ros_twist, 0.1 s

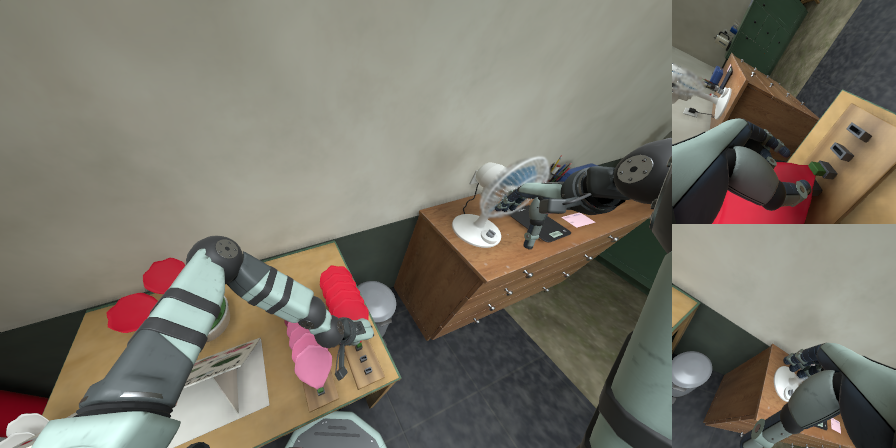R 454 -333 520, 0 0 -100, 100 0 0, 81, tips 13 -10 103, 18 89 104, 3 90 105, -11 90 102. L 367 -60 106, 9 5 -99, -38 93 1, 21, tips 13 -16 104, 13 -62 105, 6 -37 62, -8 -34 55. Base. Camera 136 2 827, 71 2 -71, 3 -100 0

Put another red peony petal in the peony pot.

right_twist: {linear: {x: 0.000, y: 0.000, z: 0.000}, angular: {x: 0.00, y: 0.00, z: 0.00}}
right_gripper: {position: 0.081}
right_thumb: {thumb_x: 0.000, thumb_y: 0.000, thumb_z: 0.000}
right_index: {index_x: 0.000, index_y: 0.000, index_z: 0.000}
right_middle: {middle_x: 0.000, middle_y: 0.000, middle_z: 0.000}
right_ring: {ring_x: 0.000, ring_y: 0.000, ring_z: 0.000}
left_twist: {linear: {x: 0.001, y: -0.004, z: -0.117}, angular: {x: 0.00, y: 0.00, z: 0.00}}
left_gripper: {position: 0.016}
left_thumb: {thumb_x: 0.000, thumb_y: 0.000, thumb_z: 0.000}
left_index: {index_x: 0.000, index_y: 0.011, index_z: 0.000}
left_middle: {middle_x: 0.000, middle_y: 0.000, middle_z: 0.000}
left_ring: {ring_x: 0.000, ring_y: 0.000, ring_z: 0.000}
cmd_vel: {linear: {x: 0.000, y: 0.000}, angular: {z: 0.00}}
